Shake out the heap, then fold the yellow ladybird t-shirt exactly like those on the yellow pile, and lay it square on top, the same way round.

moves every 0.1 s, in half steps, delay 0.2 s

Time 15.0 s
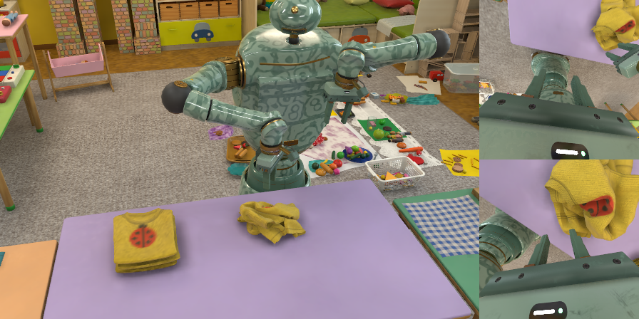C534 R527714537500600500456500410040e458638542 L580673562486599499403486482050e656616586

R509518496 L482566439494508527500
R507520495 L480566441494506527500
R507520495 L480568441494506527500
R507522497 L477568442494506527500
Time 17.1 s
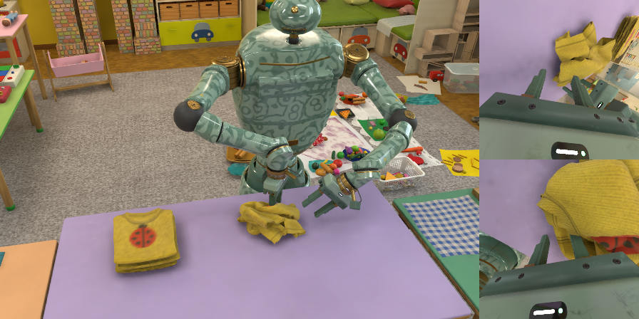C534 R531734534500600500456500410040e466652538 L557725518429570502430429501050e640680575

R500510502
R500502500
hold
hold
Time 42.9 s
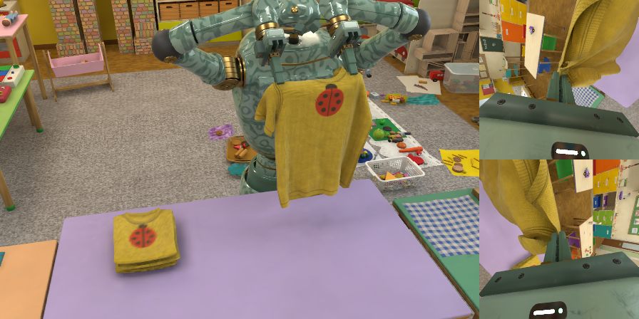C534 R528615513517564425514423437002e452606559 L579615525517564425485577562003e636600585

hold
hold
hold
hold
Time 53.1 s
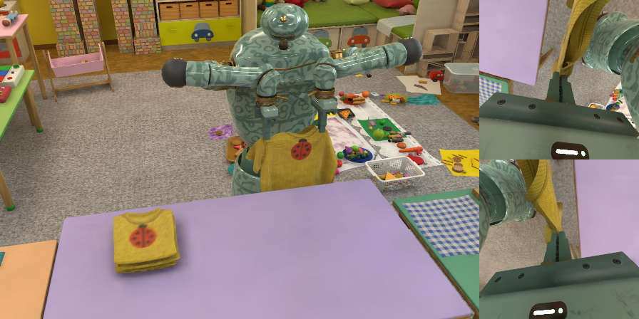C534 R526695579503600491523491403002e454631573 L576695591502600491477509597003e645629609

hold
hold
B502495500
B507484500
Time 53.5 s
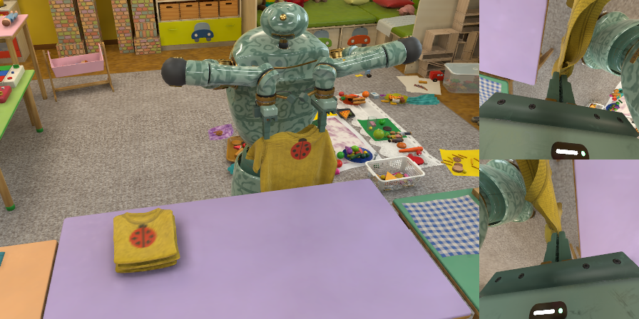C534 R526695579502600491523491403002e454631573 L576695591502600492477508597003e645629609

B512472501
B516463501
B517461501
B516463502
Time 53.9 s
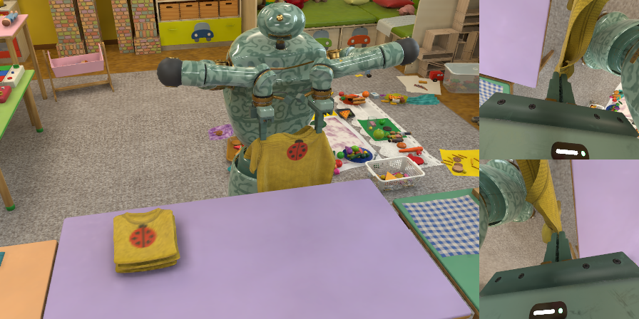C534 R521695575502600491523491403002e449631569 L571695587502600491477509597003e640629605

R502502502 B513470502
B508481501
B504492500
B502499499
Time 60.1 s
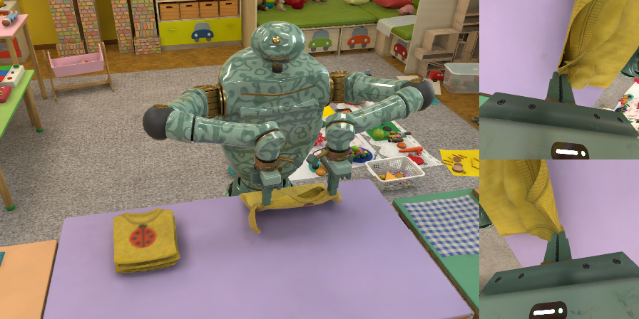C534 R521702497500600499522499403002e450641509 L571703509500600499477501597003e633641545

R511528457 L512528453
R509532459 L511532455
R508532461 L511534455
R510532461 L511534455
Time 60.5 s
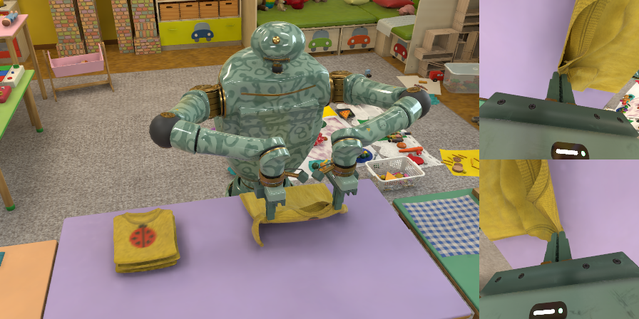C534 R523708488500600500523500403002e454646506 L574708499500600500478500597003e631646542

R510534461 L511534455
R510536461 L511536457
R509536459498500500500 L509536457
R509534459 L509536457
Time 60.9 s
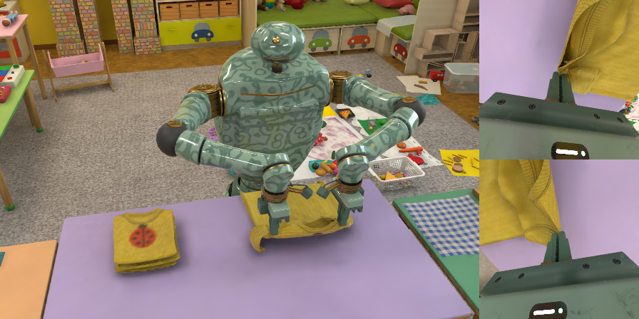C534 R526716478500600501522501403002e460653504 L576716488500600500478500597003e626654538

R509534459 L511536457
R510534459 L511536457
R510536459 L511536455
R510536459 L509536457500500500500
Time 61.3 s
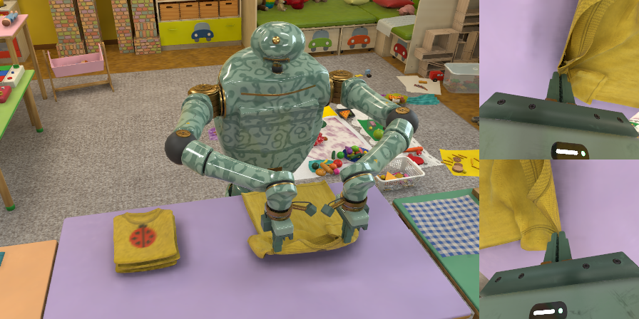C534 R528723469500600501522501403002e466659503 L578723478500600500478500597003e621661535

R510534459498500500500 L509534459
R507528465 L509528467
R505520477 L507522477
R502510488 L502512488
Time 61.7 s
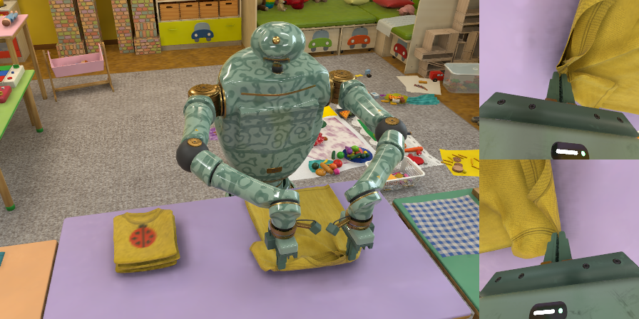C534 R530730460500600501522501403002e473665503 L580730469500600501478499597003e612667533

hold
hold
hold
hold
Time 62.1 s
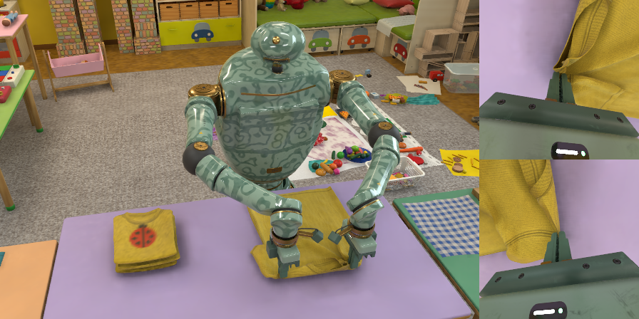C534 R530732458500600500522500403002e475666503 L581732467500600500478500597003e610668532

hold
R501506496 L503506496
R502510490 L504512493
R502512490 L502514490
R502510492 L502512492
hold
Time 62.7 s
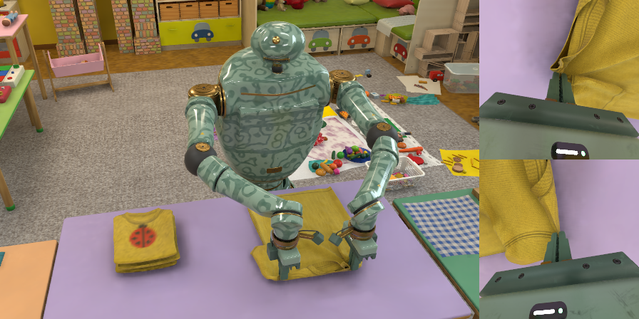C534 R531734457500600500522500403002e477667503 L581734465500600500478500597003e608669532

R500504500
hold
hold
R501502496500500500528 L501504496500500500527
R502502492 L502504492
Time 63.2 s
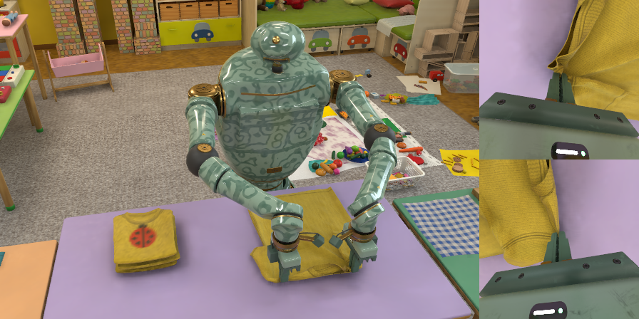C534 R531734456500600500522500403002e477668503 L581734465500600500478500597003e607670532

R504502489 L503504486
R503498484 L503500484
R504496482 L504498482
R504496482 L503496484
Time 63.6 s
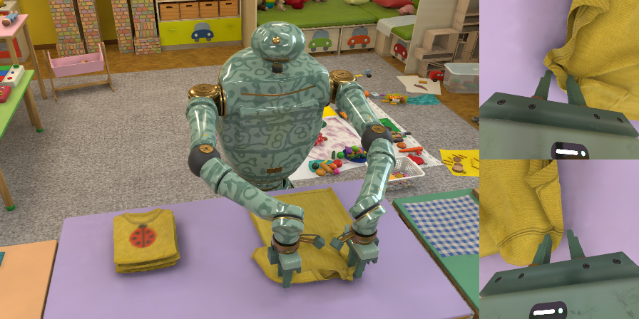C534 R531734454500600500522500403030e479668503 L582734463500600500478500597030e604670531

R502498490 L502498490
hold
R500500500 L500500500
R500500500
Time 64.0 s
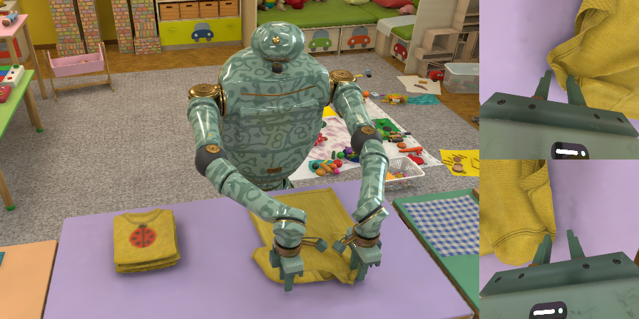C534 R532733451500600500522500403030e483668503 L583734460500600500478500597030e596671530

hold
hold
hold
hold
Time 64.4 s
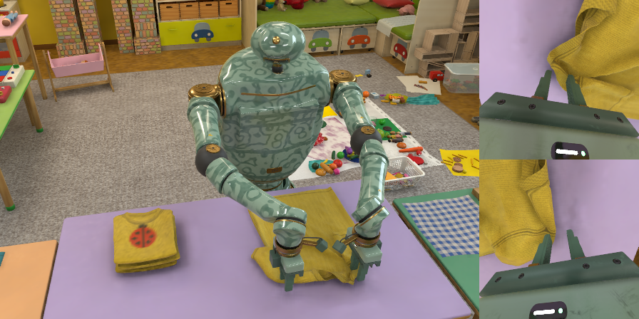C534 R532733451500600500522500403030e483668503 L583733460500600500478500597030e597671530

L498500500
hold
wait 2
R500480498 L502482498
R499460496 L503460496500498500500
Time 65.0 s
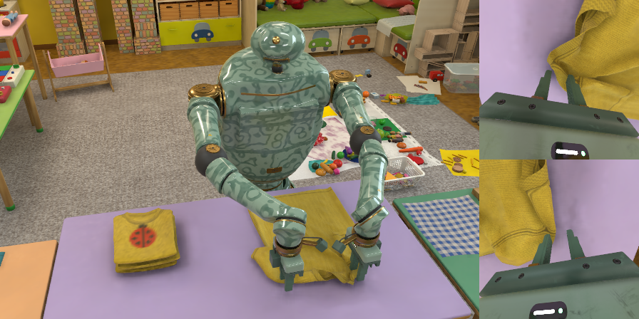C534 R532733451500600500522500403030e483668503 L582733460500600500478500598030e596671530

R494442499500506500500 L508440500500494500500
R487436503500512500500e476452497 L514436509500488500500
R472442515500520500500 L532440525500480500500e585452512
R460450524500526500500 L546448544500474500500
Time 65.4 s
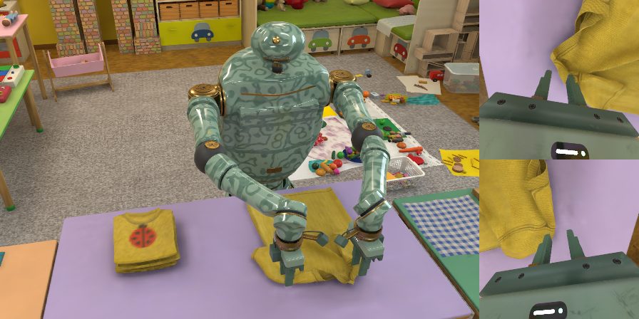C534 R531724451500600500519500402030e481662503 L584724459500600500475500597030e601665530

R448456534500530500500 L559456561500470500500
R442464541502532500500 L565462571500468500500
R442470541502532500500 L563468570502468500500
R446472536502530500500 L556472567502470500500
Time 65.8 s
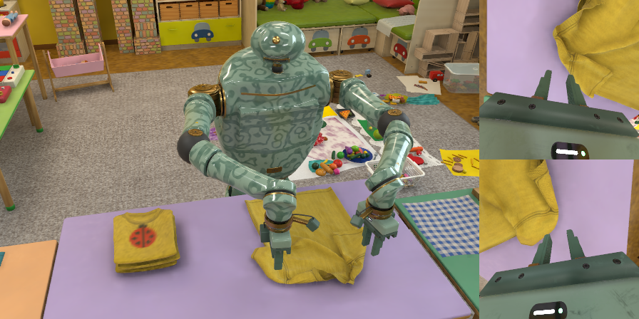C534 R522713456500600499500499400030e465653503 L594713469500600499457501590030e626656538

R450476533502530500500 L549474561502470500500
R453478531502530500500 L545476556502470500500
R453480531502532500500 L542480556502468500500
R455482529502530500500 L538482553502468500500
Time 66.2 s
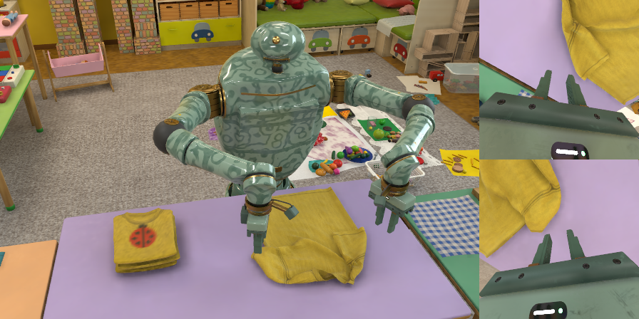C534 R513708462500600499481499402030e455649506 L604708481500600499440501580030e638651546

R455484529502530500500 L538484553502468500500
R458486526502530500500 L534488552502470500500
R467492522502524500500 L526492544502476500500
R476498517502518500500 L518498530500482500500e519484528
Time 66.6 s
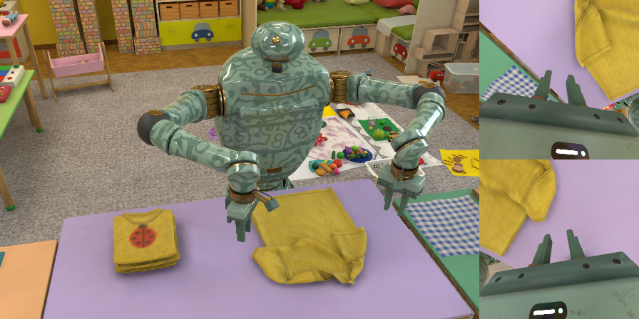C534 R503704468500600499459500409030e444645510 L613703492500600500423500564030e648647556

L509500516e507486514
R495500503
L502502502502500500500
hold
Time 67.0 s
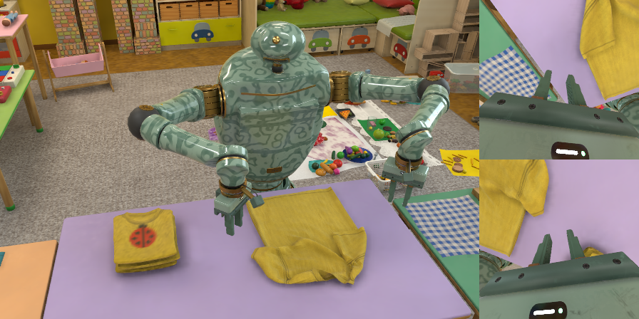C534 R498702472500600500447500415030e439643513 L617702499500600499415500553030e653644562

L500502500
R502502500 L496502501500498500506
R511504498498496500500 L485506501500494500500
R523508497498490500500 L473510501500488500500
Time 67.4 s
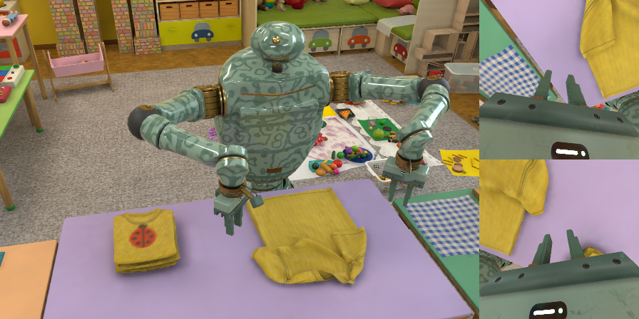C534 R498702472500600500447500415030e439643513 L617702499500600500415500553032e653644562

R536512493500482500500 L457516501500480500500
R549514490500478500500 L444520503500474500500
R554518487500476500500 L438522502500472500500
R553520489500476500500 L440524502500470500500
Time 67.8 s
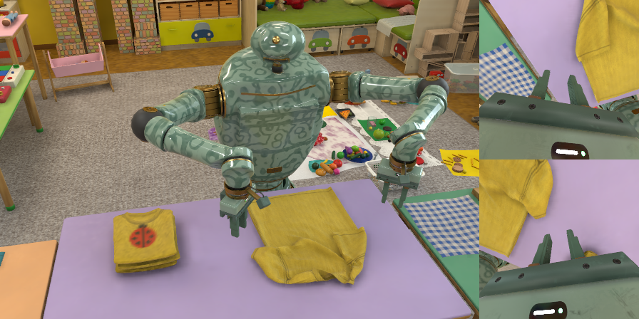C534 R502703471500600500453500412030e442644511 L611704499500600500411500545036e651644560

R553522489498476500500 L445526501500470500500
R553522489498474500500 L447528501500470500500
R553524489498474500500 L447528501500472502500
R551524488498476500500 L451528500500472502500
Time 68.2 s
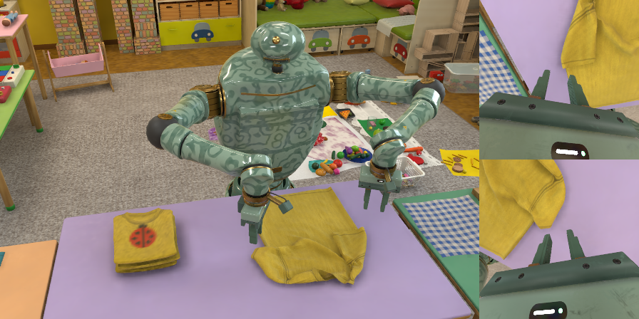C534 R515708467500600500472500404030e456648506 L598709499500600500402500522036e643643552

R551526488498474500500 L453530498498474500500
R551528488500474498500e553514493 L457530499498478500500
R551532488500472498500 L457532499500480500500
R551534488498472500500 L459534500500482502500
